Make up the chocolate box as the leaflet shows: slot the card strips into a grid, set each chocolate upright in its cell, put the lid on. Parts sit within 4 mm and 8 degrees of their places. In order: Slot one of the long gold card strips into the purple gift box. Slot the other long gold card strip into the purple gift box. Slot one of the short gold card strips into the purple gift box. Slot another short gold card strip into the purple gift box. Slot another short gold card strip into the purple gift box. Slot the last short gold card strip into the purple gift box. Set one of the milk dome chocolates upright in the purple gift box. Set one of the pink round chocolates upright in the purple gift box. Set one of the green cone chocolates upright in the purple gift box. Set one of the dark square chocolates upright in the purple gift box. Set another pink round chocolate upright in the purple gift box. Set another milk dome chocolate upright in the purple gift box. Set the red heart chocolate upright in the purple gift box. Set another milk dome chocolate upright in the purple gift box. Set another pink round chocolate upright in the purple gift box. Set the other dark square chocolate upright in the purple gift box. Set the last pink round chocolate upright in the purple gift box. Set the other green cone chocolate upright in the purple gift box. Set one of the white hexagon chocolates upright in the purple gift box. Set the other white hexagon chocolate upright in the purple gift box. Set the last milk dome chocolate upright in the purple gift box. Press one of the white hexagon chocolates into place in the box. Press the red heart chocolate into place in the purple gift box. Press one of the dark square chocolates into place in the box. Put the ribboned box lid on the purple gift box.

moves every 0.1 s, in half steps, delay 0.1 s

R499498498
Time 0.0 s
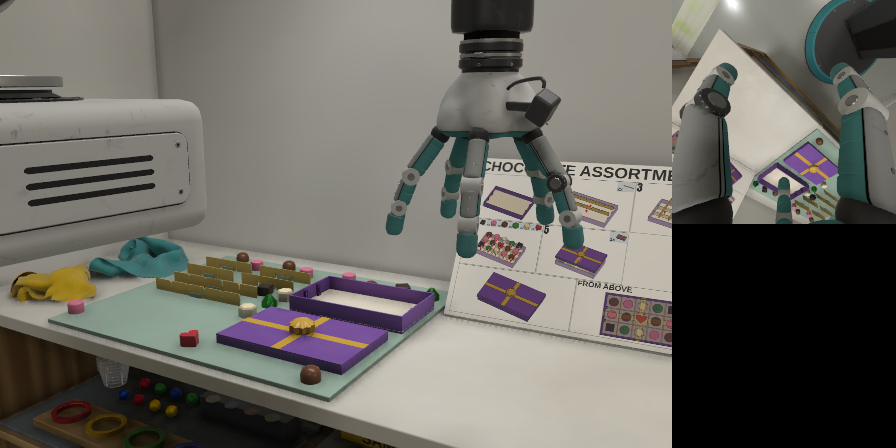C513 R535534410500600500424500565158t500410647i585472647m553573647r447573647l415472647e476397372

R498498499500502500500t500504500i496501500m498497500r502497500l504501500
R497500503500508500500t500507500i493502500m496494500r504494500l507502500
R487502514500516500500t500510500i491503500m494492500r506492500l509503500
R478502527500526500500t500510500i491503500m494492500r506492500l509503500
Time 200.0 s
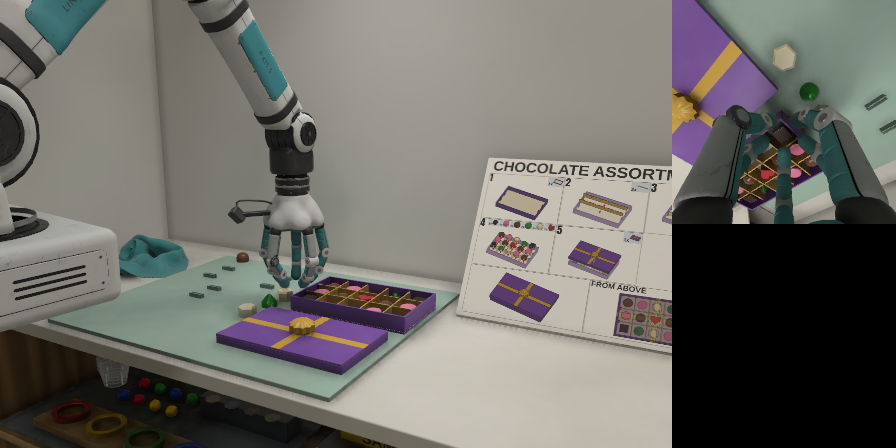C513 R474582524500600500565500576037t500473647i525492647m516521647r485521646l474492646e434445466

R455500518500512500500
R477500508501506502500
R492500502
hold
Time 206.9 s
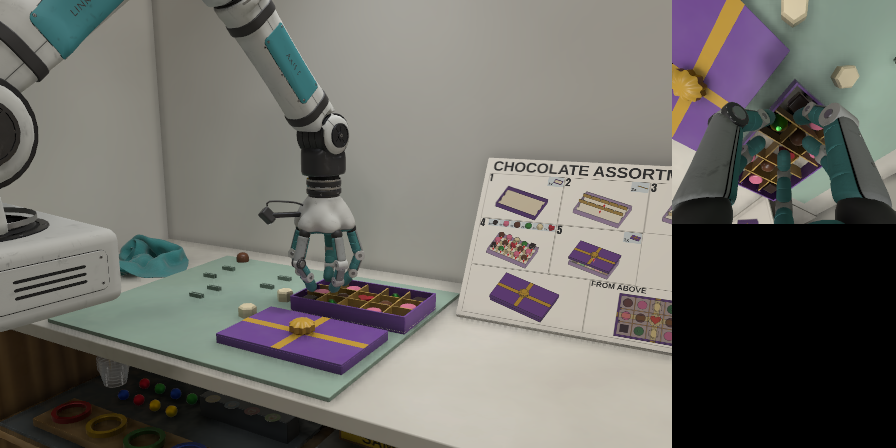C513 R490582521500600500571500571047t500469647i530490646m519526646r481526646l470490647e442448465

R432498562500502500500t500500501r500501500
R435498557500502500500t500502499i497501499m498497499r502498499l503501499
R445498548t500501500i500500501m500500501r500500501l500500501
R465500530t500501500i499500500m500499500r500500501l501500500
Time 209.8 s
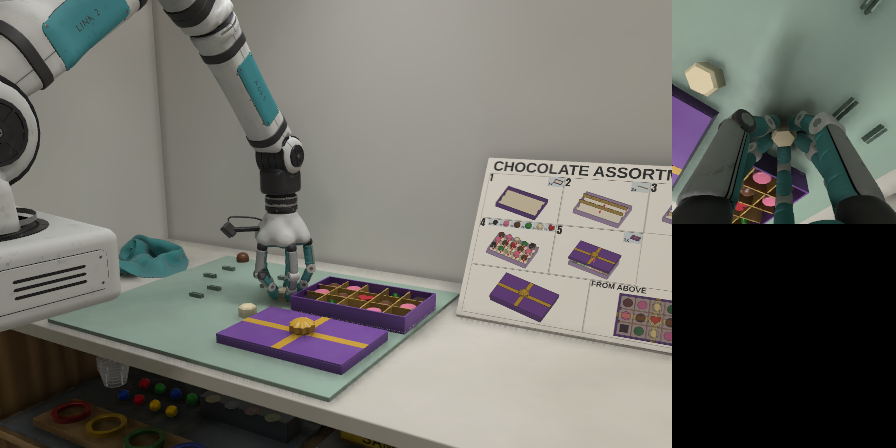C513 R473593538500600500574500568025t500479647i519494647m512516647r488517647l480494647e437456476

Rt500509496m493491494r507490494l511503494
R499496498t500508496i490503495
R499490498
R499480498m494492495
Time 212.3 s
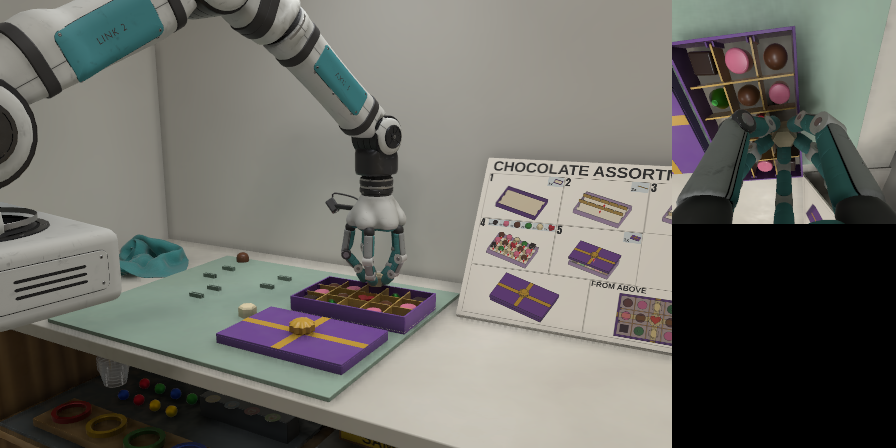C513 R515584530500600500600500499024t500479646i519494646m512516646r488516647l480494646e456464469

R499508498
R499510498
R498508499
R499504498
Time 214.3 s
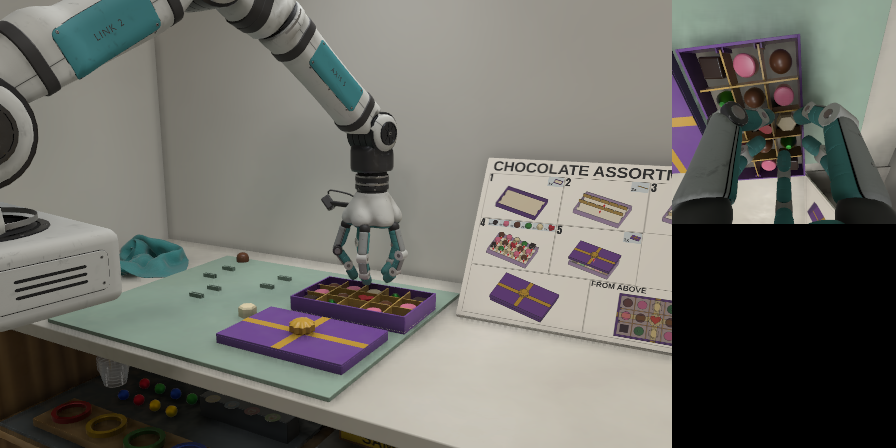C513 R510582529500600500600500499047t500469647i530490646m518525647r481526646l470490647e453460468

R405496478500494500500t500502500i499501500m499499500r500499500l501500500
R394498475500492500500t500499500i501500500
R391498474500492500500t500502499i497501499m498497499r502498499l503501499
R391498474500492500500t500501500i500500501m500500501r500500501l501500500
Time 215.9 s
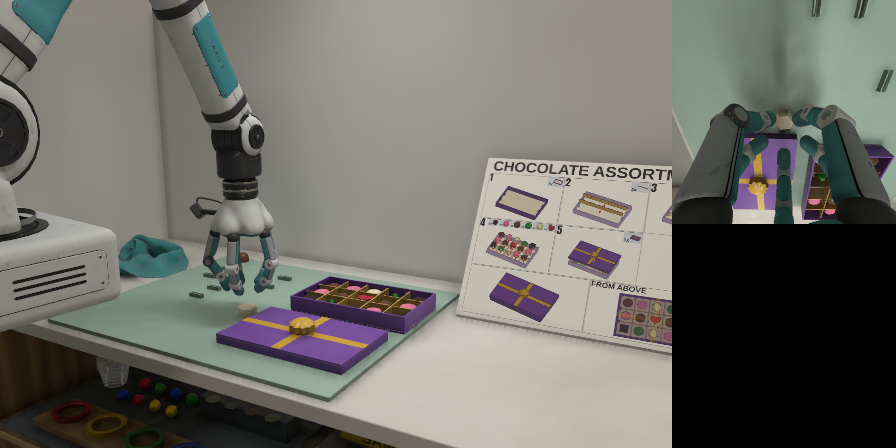C513 R457582516500600500599500512042t500471647i528491646m517524647r483524646l473491647e427439462

R501504498
R501512498500502500500
R501526498
R501536498
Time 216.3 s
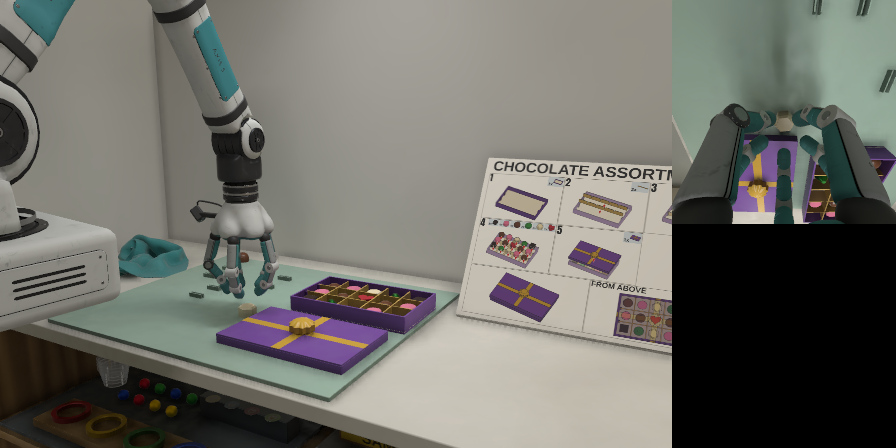C513 R458586516500600500599500511042t500471647i528491646m517524647r483524646l473491647e429440464

R499530498
R499518498
R496512499
R490512503
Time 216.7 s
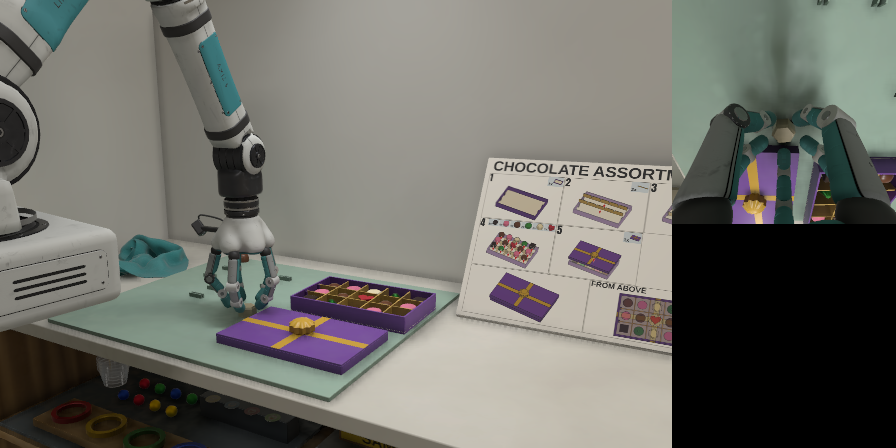C513 R457591517500600500599500511042t500471647i528491646m517524647r483524646l473491647e430443467

R487510506
R489506505t500502500i499500500m499499500r501499500l502501500
R494502502t500505500i496501500m497496500r503496500l505502500
Rt500505500
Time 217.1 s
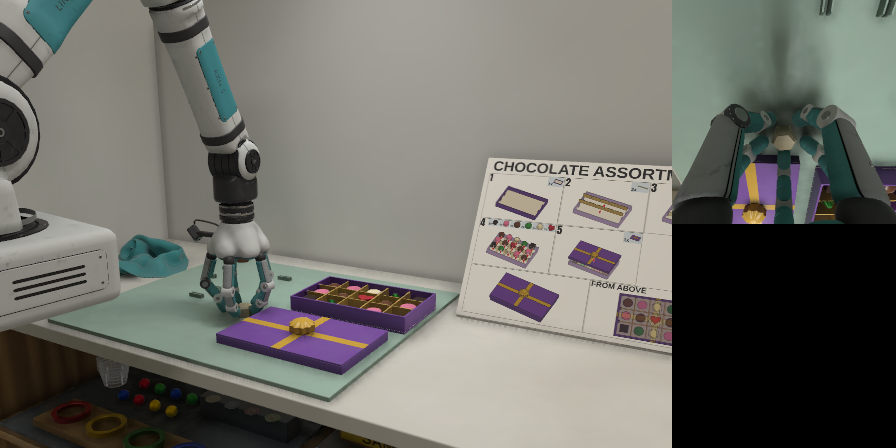C513 R455593518500600500599500511039t500473647i527491646m516523647r484523646l475492647e429444469

R499498498t500505500i496501500m497496500r503496500l505502500
Rt500505500i496501500m497496500r503496500l505501500
Rt500505500i496501500m497496500r503496500l505501500
Rt500505500i495502500m497495500r503496500l505502500
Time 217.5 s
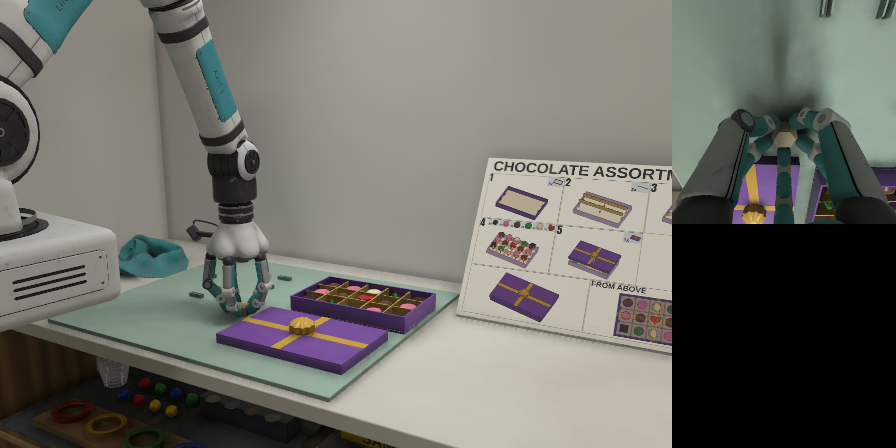C513 R455593518500600500599500511029t500479647i523493647m513519647r487519647l479493647e429444469

Rt500500499i495502500m500500499r500500499l501500500
Rt500503498i498501499m498497498r502497498l504501498
Rt500506497i494502497m495493496r505493496l508503496
Rt500507497i493502496m494491496r506492496l510503495
R501496498
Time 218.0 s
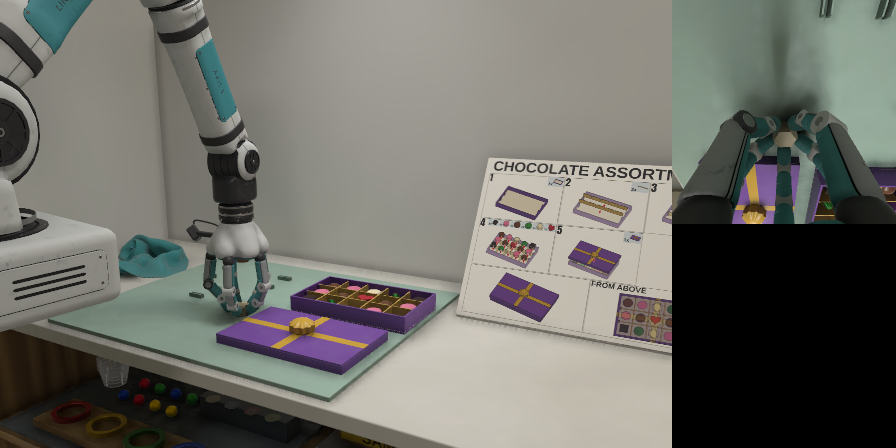C513 R455593518500600500599500511026t500480647i520494647m512518647r488517646l481494647e429444469

R501488498
R501478498i493502496l508503496
R501460498
R507446496
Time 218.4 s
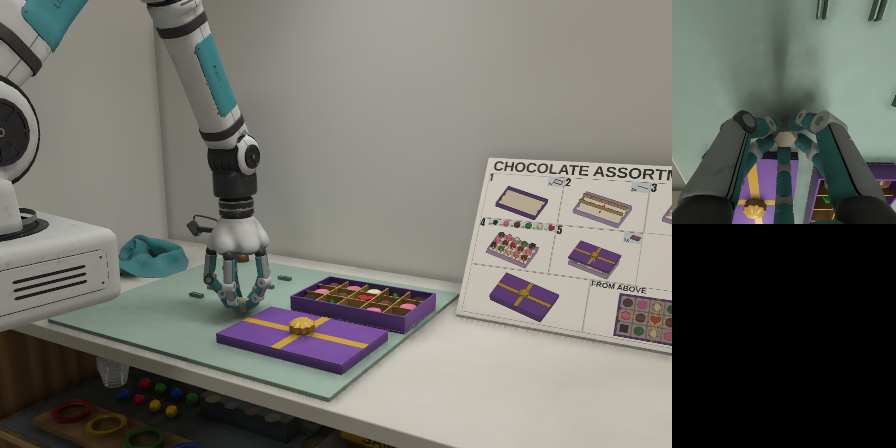C513 R455590518500600500599500511025t500480647i520493646m512517647r488517646l481494647e429443467

R527452493500502500500
R553470488
R579488487501504502500
R597496484501508502500
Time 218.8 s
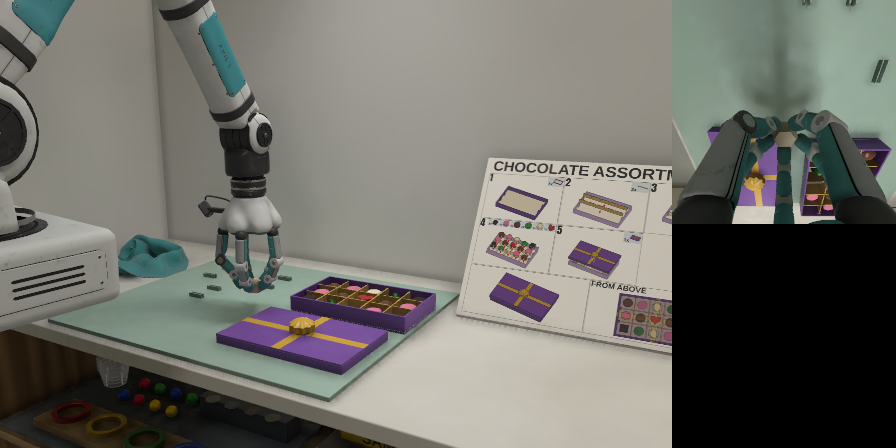C513 R466581517500600500600500509025t500480647i521493646m512517647r488517646l481494647e431440462

R605498482500510500500
R607498481499510498500
R607498481499508498500t500507497i491502496m494492495l509503495
R603500482499508498500m494491495l510504495
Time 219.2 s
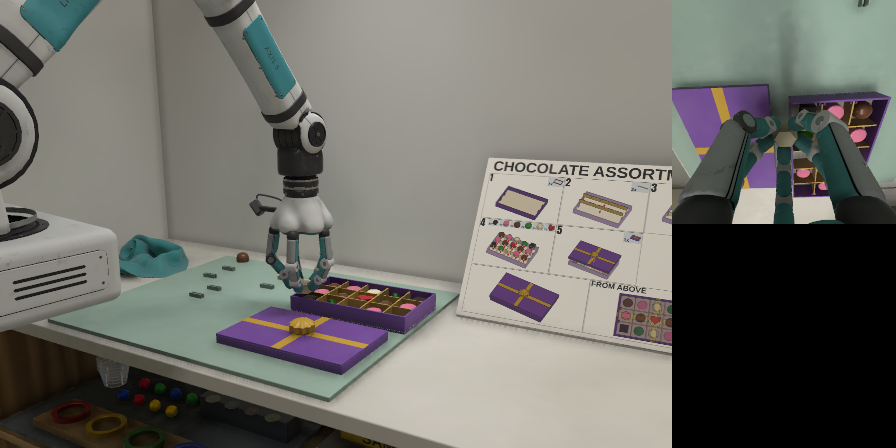C513 R486582514499600500600501503025t500480647i521493646m512517647r488517646l481494647e439443461

R589504484t500508497m493491495r506492496
R569508487500504500500i490503495m493490494l511504494
R541510491
R517508495t500508496
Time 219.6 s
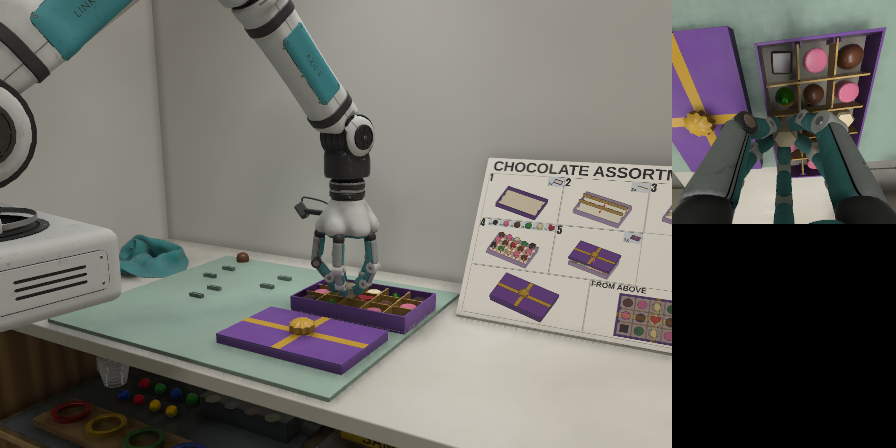C513 R504583511499600500600501499025t500481647i520493646m512517647r488517647l481494647e450451460

hold
R499500498
hold
hold
R499502498499498498500
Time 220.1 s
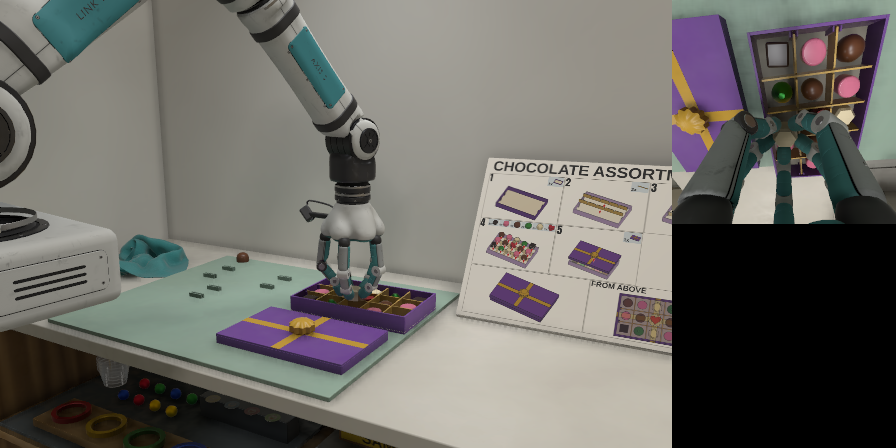C513 R504584511500600500600500499025t500481647i520493646m512517647r488517647l481494647e450451461

R499508498499496498500
R499510498502496499500
R499510498
hold
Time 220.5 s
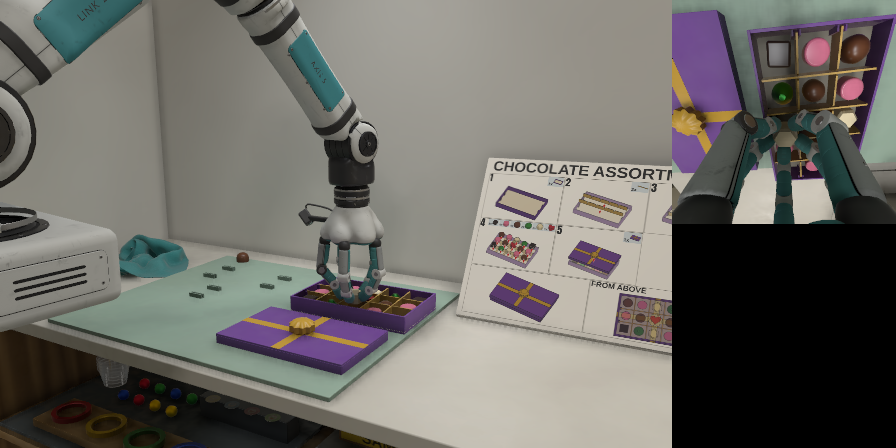C513 R504586511500600500600500501025t500481647i520493646m512517647r488517647l481494647e451452461

Rt500506497i492502496m495492496r505494496l508503496
R499498498t500502499i497501499m498497499r502498499l503501499
Rt500499500i501500500m500501500r499500500l499500500
R499496498r499500500
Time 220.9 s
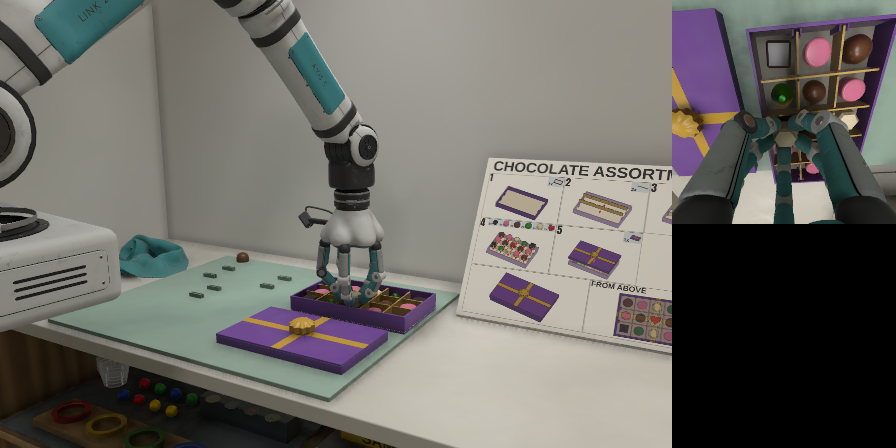C513 R504587511500600500600500501026t500480647i521493647m513518647r488517647l481494647e451452461

R499494498t500499500i501500500m500500499r500501500
R499488498m501500500r500501500l499500500
R499484498t500497500i503499500m502502500r498503500l497499500
R499486498t500493499i506498499m504505499r496505499l494498499
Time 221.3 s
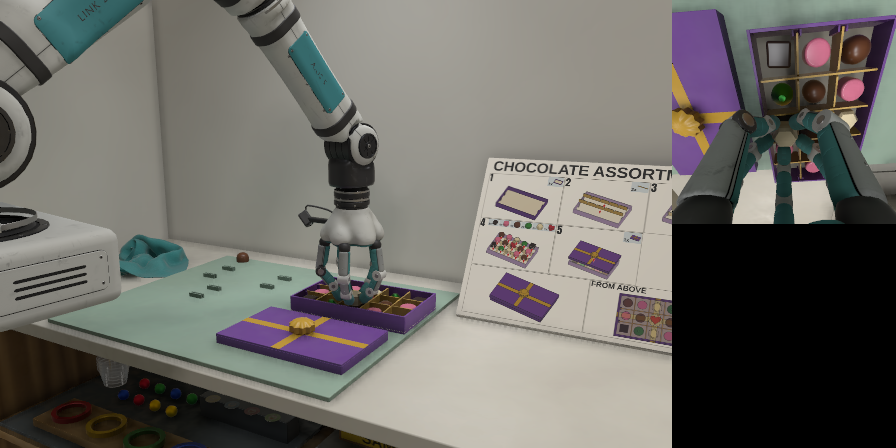C513 R504585511500600501600500501029t500478647i522493647m514519647r487519647l479493647e450451461

Rt500491500i509497500m505507500r495507500l491497500
Rt500491500i508497500m505506500r495506500l491497500
Rt500495500m503504500r497504500l494498500
Ri501499500
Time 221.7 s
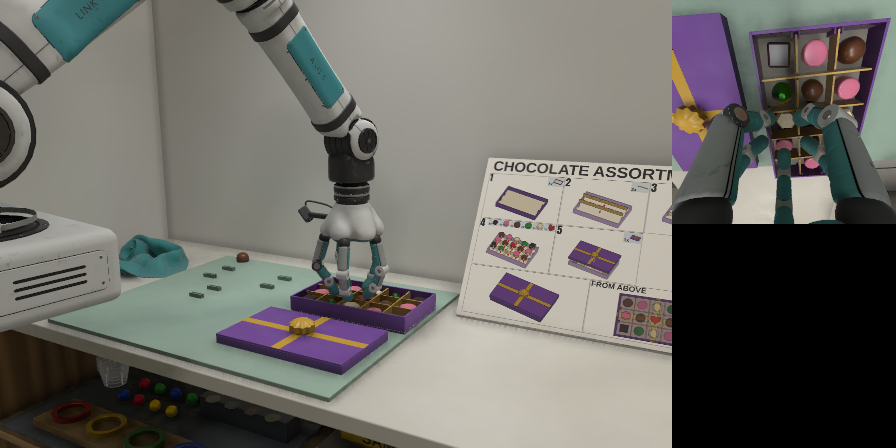C513 R504584511500600500600500501045t500469647i530491646m518525647r482525647l471491647e450451461

R499498498
R497492505
R492484517500498500500t500502500m499498500r501499500l502500500
R482486542500494500500t500505500i496502500m497496500r503496500l505501500
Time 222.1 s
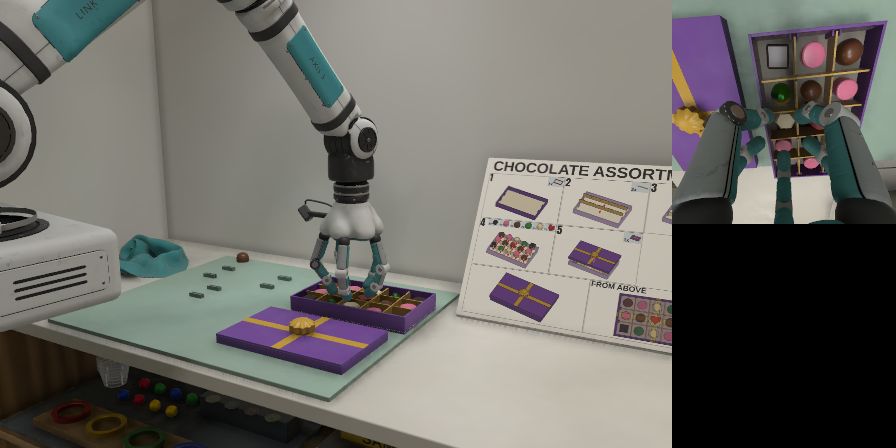C513 R504583512500600500600500501050t500467647i531490646m519527647r481526647l469490647e450451461

R473492568500488500500t500505500m497496500
R465498586500480500500i496502500l504502500
R460498596500474500500t500502499i497501499m498497499r502497499l503501499
R459498600500470500500t500506498i493502497m495493497r505493497l508503497
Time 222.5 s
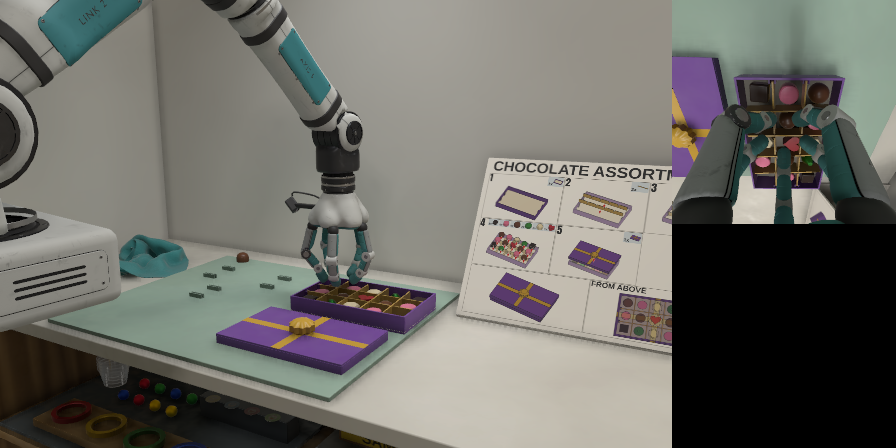C513 R496582531500600500599500515039t500473646i527492646m516522646r484522646l474491646e446455469

R461498600500466500500t500499500i500499500m499500500r500501500l500501500
R460498598502464501500t500502499i497501499m498498499r502498499l503501499
R460498598502462501500t500498501i502499502m502503502r498503502l497499502
R460498598502462499500t500499501m502502501
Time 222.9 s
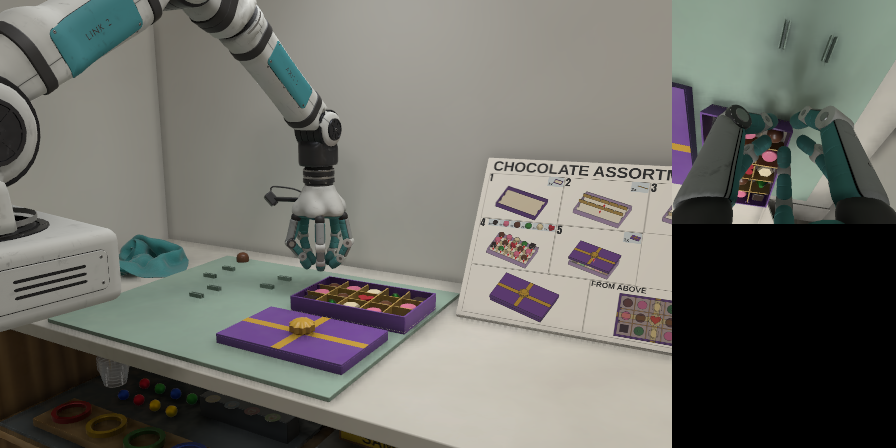C513 R487582552500600500591500540034t500475646i524492645m514520646r486520646l477493646e442464480

R461498600502464499500
R461498600502468499500
R460498598500472500500
R464498589500478500500
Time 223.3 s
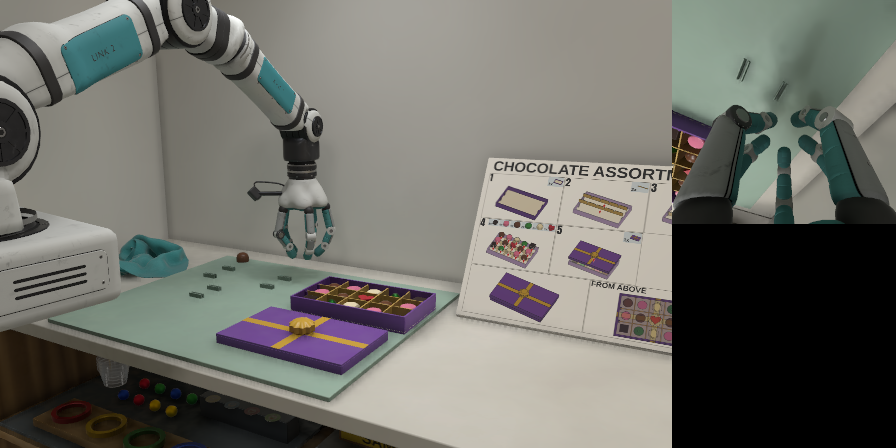C513 R479582574500600500579500561038t500473647i526491647m516522647r484522647l475492647e438478490

R469498577502484499500
R479498551
R488498526502496501500
R496496507
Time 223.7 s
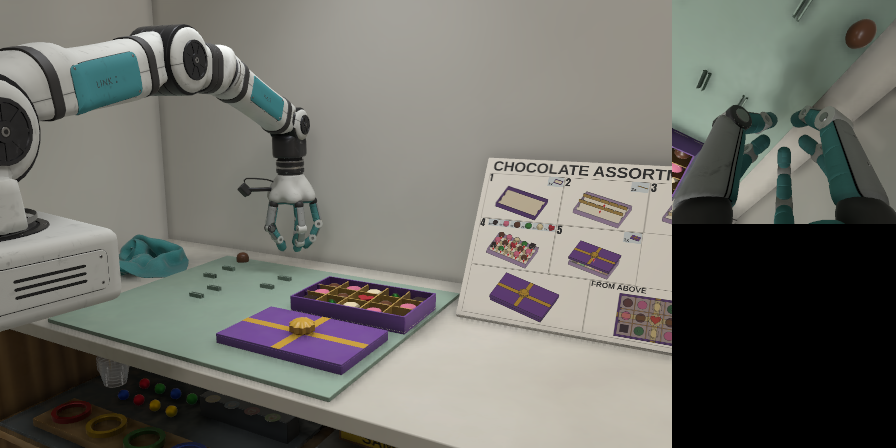C513 R474582586500600500574500567038t500473647i526491647m516522647r484522647l475492647e435490495

hold
hold
hold
B500501500
B499507500
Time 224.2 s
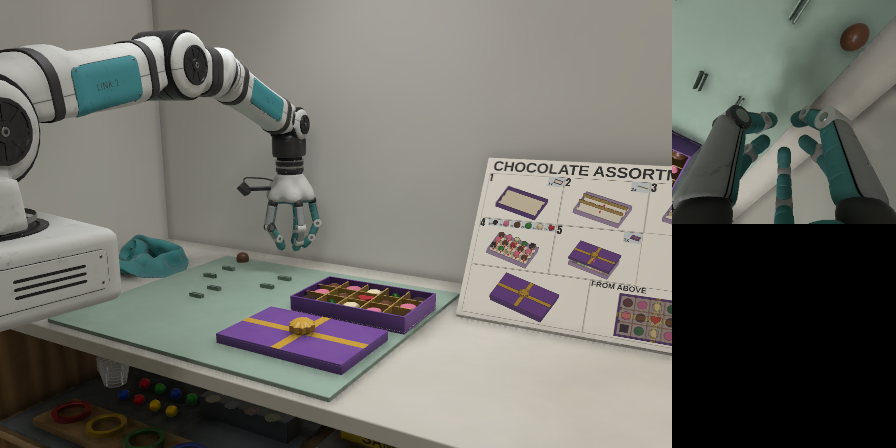C513 R473582587500600500574500568038t500473647i526491647m516522647r484522647l475492647e435492495

B497519500
B494532499
B493542499
B492548499
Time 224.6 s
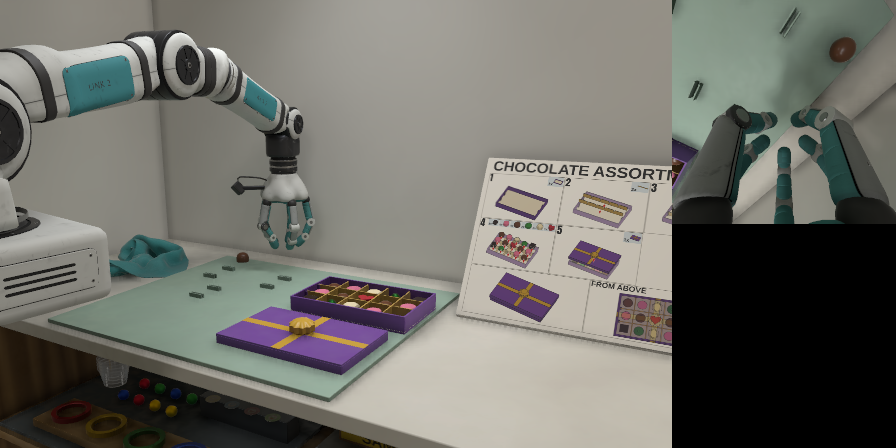C513 R466582591499600501574500568038t500473647i526491647m516522647r484522647l475492647e425491502

B492548499
B492544499
B494535500
B496523500
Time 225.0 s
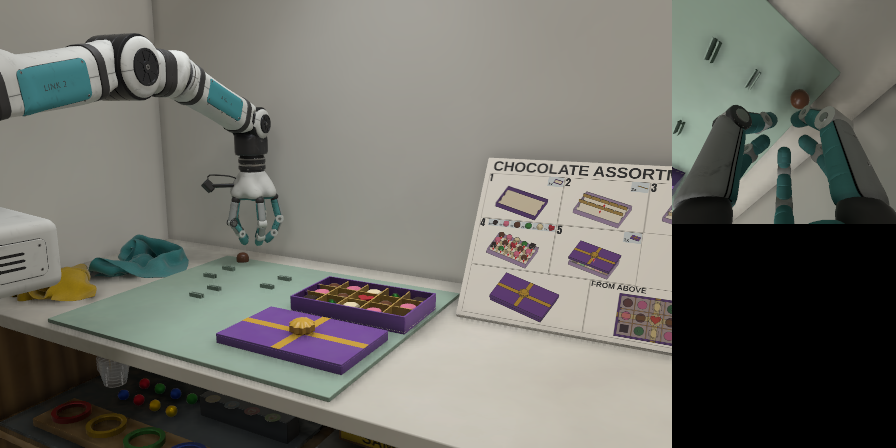C513 R448582602500600500574500567038t500473647i526491647m516522647r484522647l475492647e409491511

B498510500
hold
hold
hold
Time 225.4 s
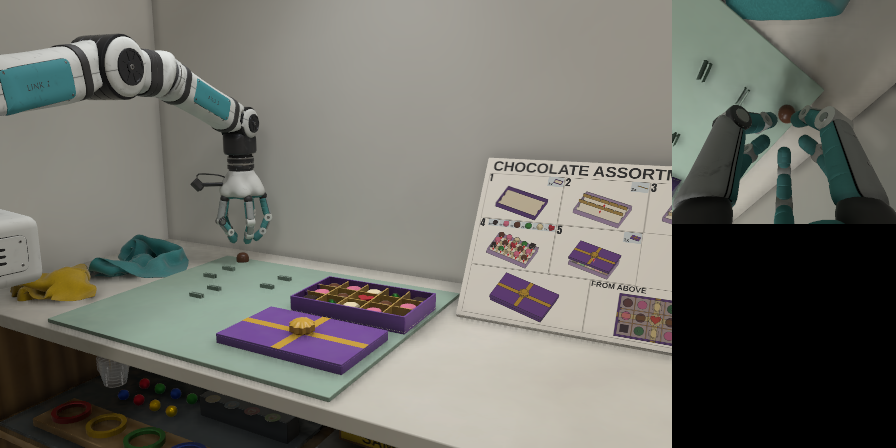C513 R446582604500600500574500567038t500473647i526491647m516522647r484522647l475492647e407491513

hold
hold
hold
hold
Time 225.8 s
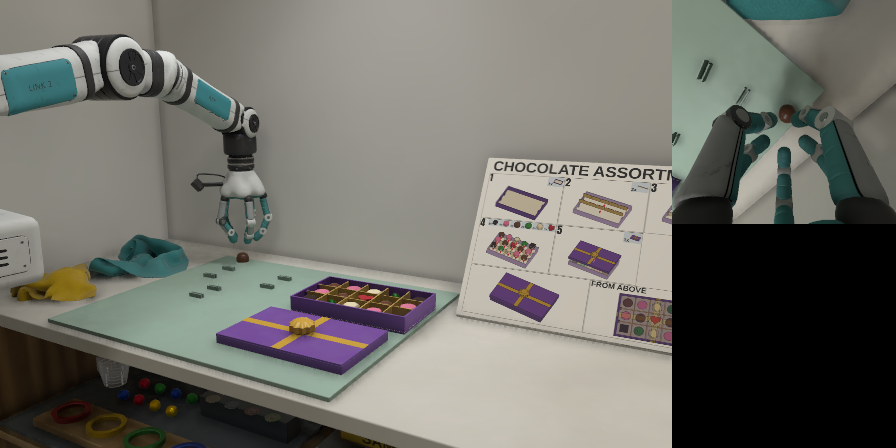C513 R445582604500600500574500567038t500473647i526491647m516522647r484522647l475492647e407491513

R499498496500490500500
R498498499500480500500
R496498499500476500500
R498496499500476500500
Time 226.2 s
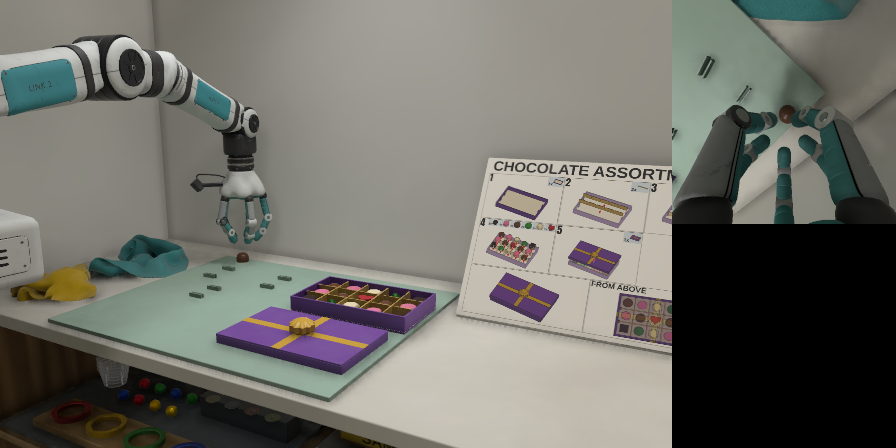C513 R445582604500600500567500574038t500473647i526491647m516522647r484522647l475492647e407492513

R498496499500476500500
R498498499500476500500
R498498499500476500500
R498498499500476500500
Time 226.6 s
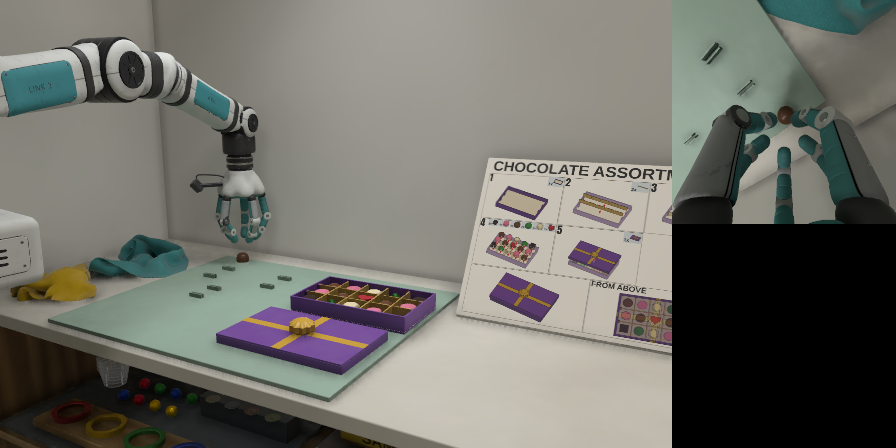C513 R444582605500600500553500585038t500473647i526491647m516522647r484522647l475492647e406493513

R497498497502476499500
R497498497502476499500
R498496499500476500500
R498498501500476500500
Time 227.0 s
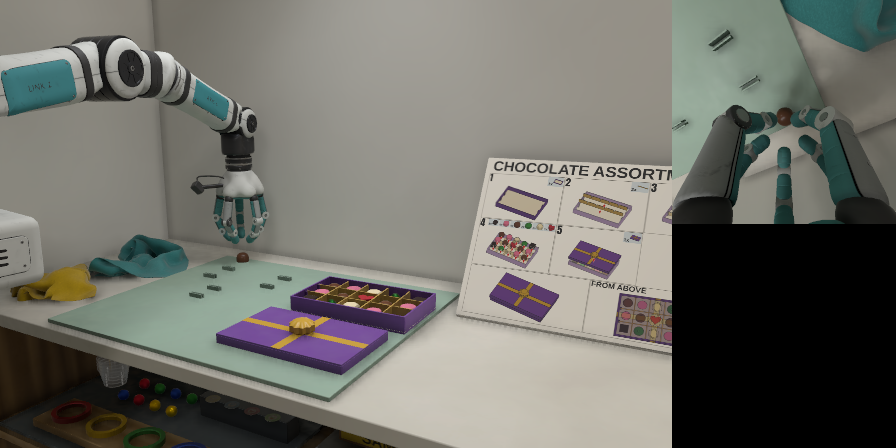C513 R444582605500600500537500593038t500473647i526491647m516522647r484522647l475492647e406492513

R499502498500476500500
R499508496500478500500
R499520496500486500500
R499532498
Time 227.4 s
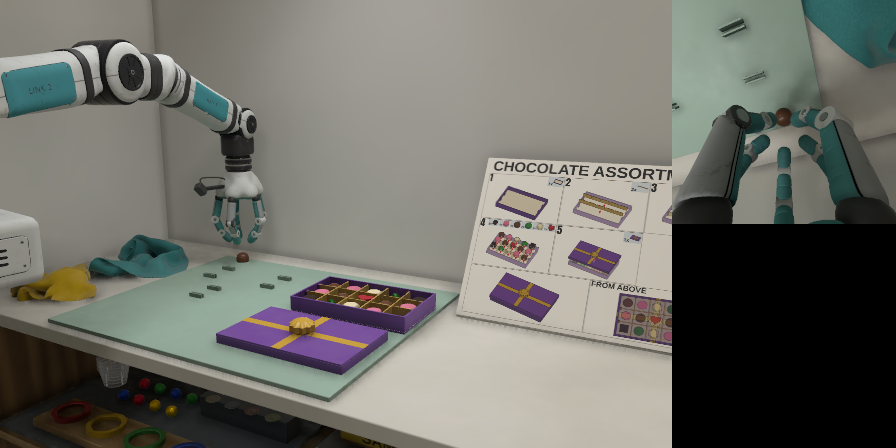C513 R444583605500600500522500598038t500473647i526491647m516522647r484522647l475492647e406494514

R499536498
R499536496t500502500i498501500m499499500r501498500l502501500
R499524496t500505500i495502500m497496500r503495500l506502500
R499514496t500505500
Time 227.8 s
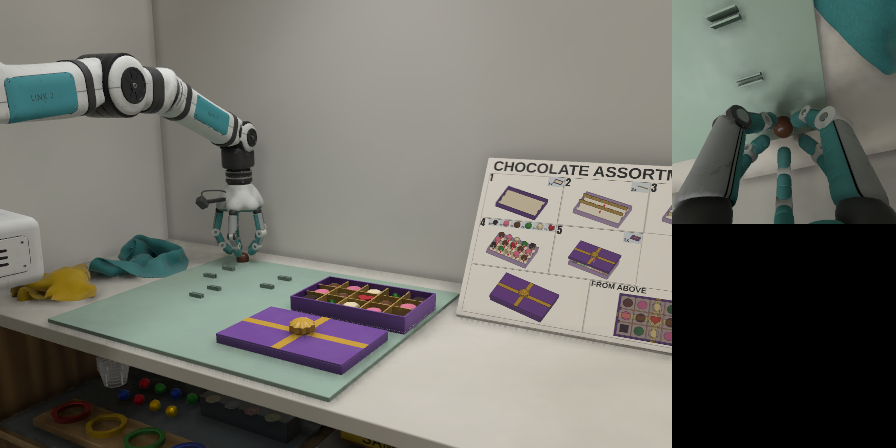C513 R444592605500600500520500598036t500474647i525492647m516522647r485521647l476492647e406500514

Rt500505500i495502500m497496500r503495500l506502500
Rt500505500i495502500m497496500r504495500l506502500
Rt500505500i495502500m497496500r504495500l506502500
Rt500501500i499500499m497496500r501499499l502500499
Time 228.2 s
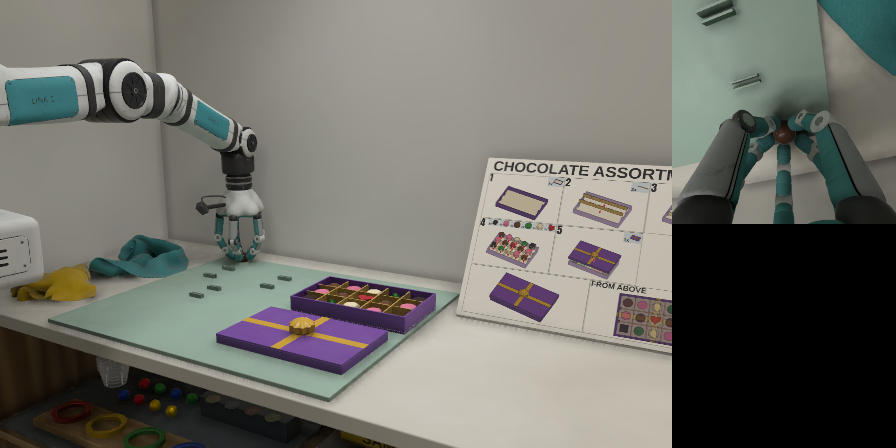C513 R443593605500600500520500598025t500480647i520494647m513517647r488516647l481494648e406500514

Rt500503498i494502497m497496498r503495497l506502497
Rt500506496i490503494m495492494r506491494l511503493
Rt500508496i488504494m494491494r508490494l513504493
Rt500508496r507491494
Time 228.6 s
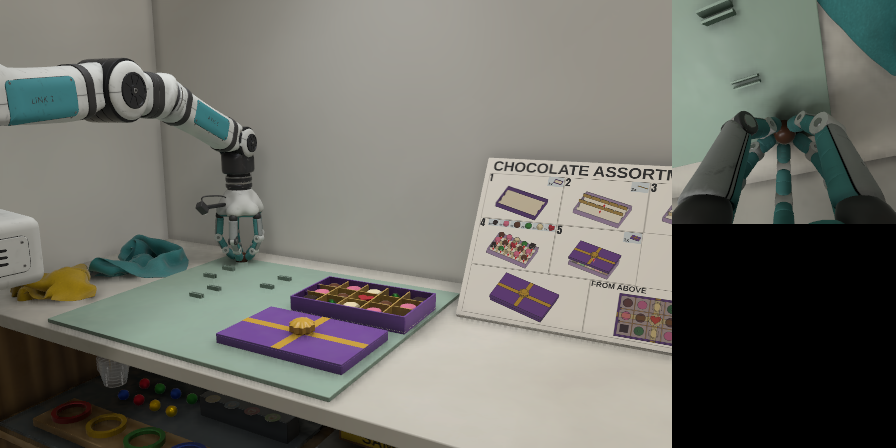C513 R443593605500600500520500598022t500481646i519494647m512516647r489515647l483494647e406500514

Rm494492495
hold
hold
hold
R498496494
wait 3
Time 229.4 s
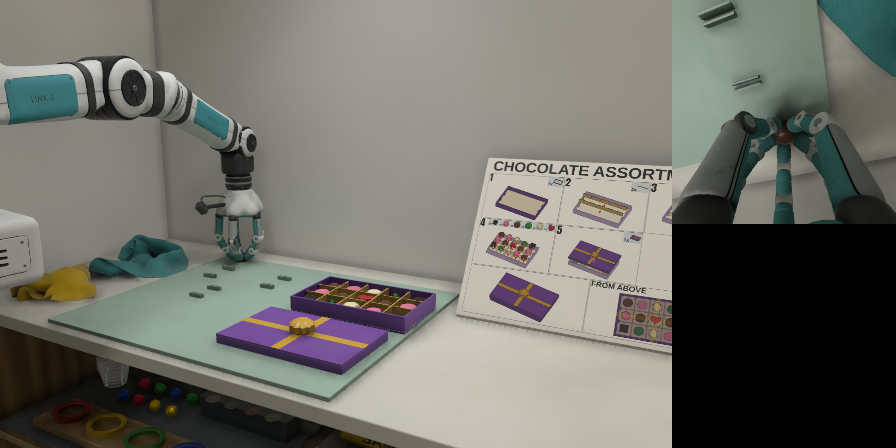C513 R443593605500600500520500598021t500481646i519494647m511516646r489514647l483495647e406499514

R501488498
R501476498
R501456496
R503444489
R515450473
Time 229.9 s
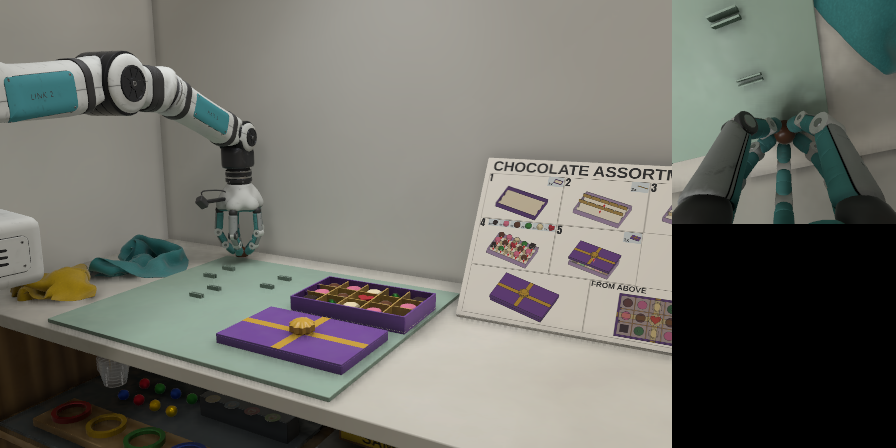C513 R444587605500600500520500598021t500481646i519494647m511516646r489514647l483495647e406494513

R529470455
R544486434
R556494418
R563496410
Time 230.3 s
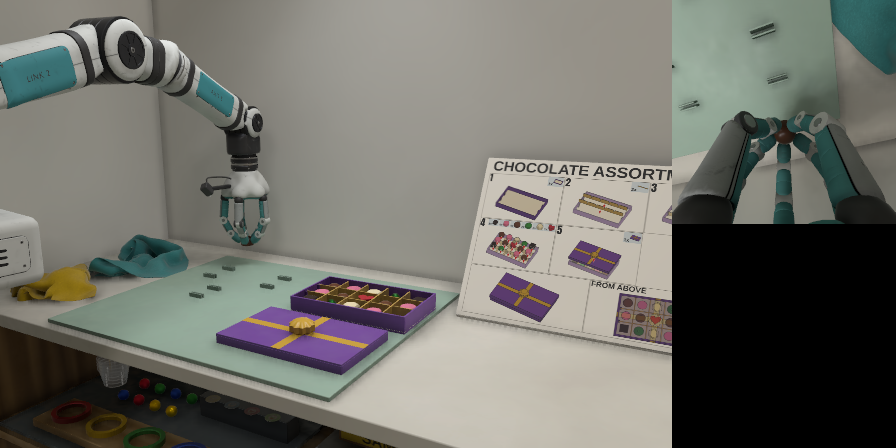C513 R451581595500600500520500598021t500481646i519494647m511516646r489514647l483495647e410480507

R565498410
R565498410
R564498408
R564496408
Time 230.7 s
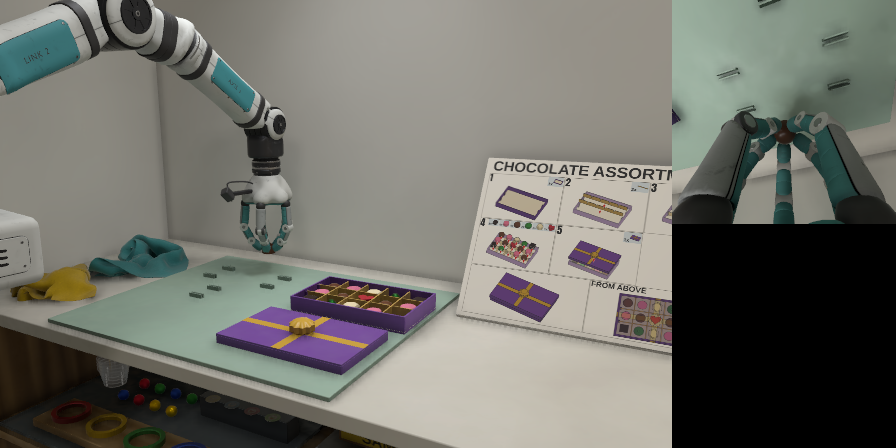C513 R465581576500600501520500598021t500481646i519494647m511516646r489514647l483495647e417470499

R564496408i489502495m494491494r506492495l511504494
R565498410
R563498410
R563498410
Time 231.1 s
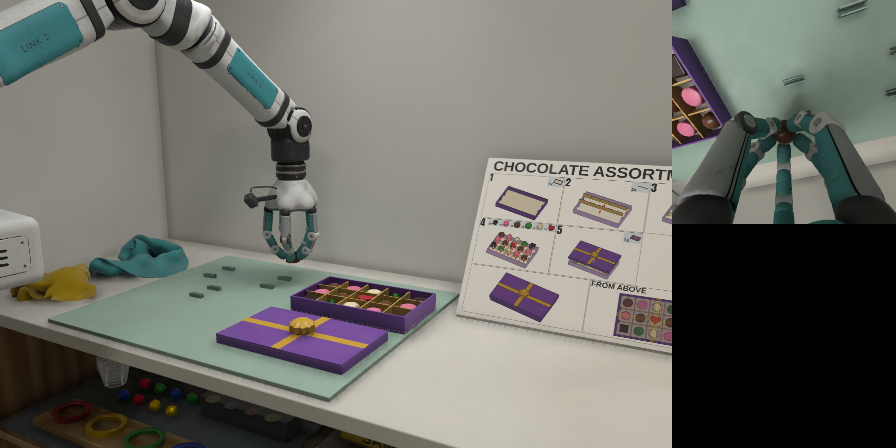C513 R479581557500600500520500598021t500481646i519494647m512515646r489514647l483495647e423464490

R564498408
R564498408
R565498410
R563500410
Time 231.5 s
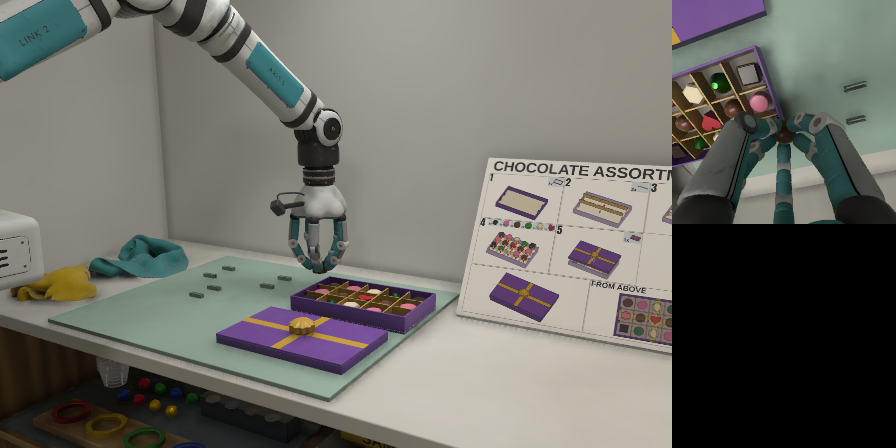C513 R493581538500600500520500598021t500481646i519494647m512515646r489514647l483495647e430462481

R563498410
R563498410
R565498410500500500500
R563498410
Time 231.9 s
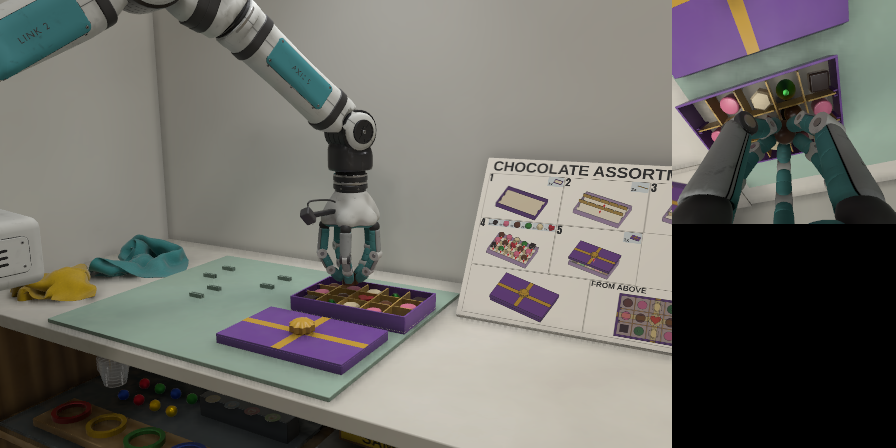C513 R507581520500600500520500598021t500481646i519494647m512515646r489514647l483495647e437462472

R561500413
R552502426
R540506441
R522508467i489503495m494492495r505491495
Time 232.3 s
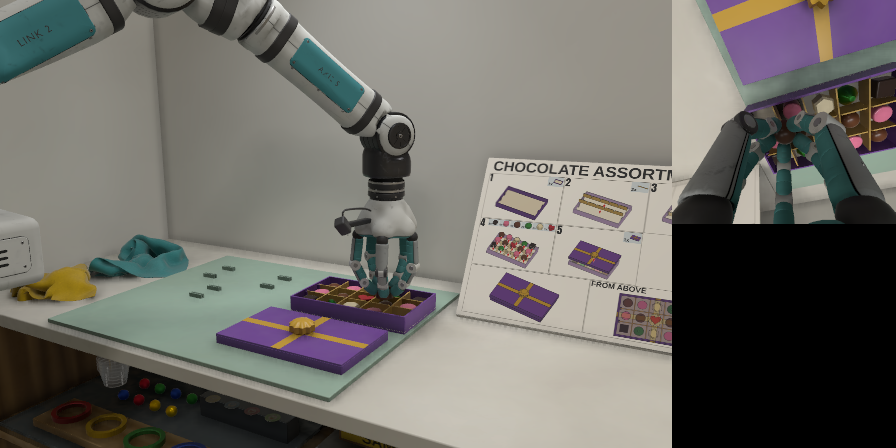C513 R520582503499600501520499598021t500481646i519494647m512515646r489514647l483495647e443465465

R506510486
hold
hold
hold
